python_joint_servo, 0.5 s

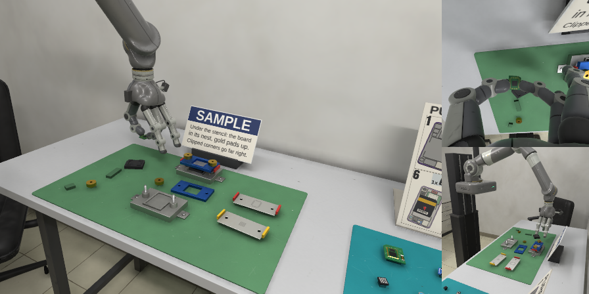R joints -21 60 -18 88 17 42 68, 657 85 893, 1 0 -100, -1 -100 0, 16, tips 0 -22 158, 30 100 173, 0 17 160, -30 100 173. Torso joints 915. Camera 59 -571 1254, 77 49 -41, 56 -83 6
arm.servo_j([-0.369, 1.040, -0.322, 1.537, 0.288, 0.741, 1.196])
arm.gripper.move(0.016)
arm.move_thumb(0.000, -0.022, 0.158)
arm.move_index(0.030, 0.100, 0.173)
arm.move_middle(0.000, 0.017, 0.160)
arm.move_ring(-0.030, 0.100, 0.173)
torso.move(0.915)

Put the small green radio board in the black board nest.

arm.servo_j([-0.234, 0.952, -0.134, 1.632, 0.035, 0.666, 0.567])
arm.gripper.move(0.001)
arm.move_thumb(0.000, -0.019, 0.157)
arm.move_middle(0.000, 0.011, 0.157)
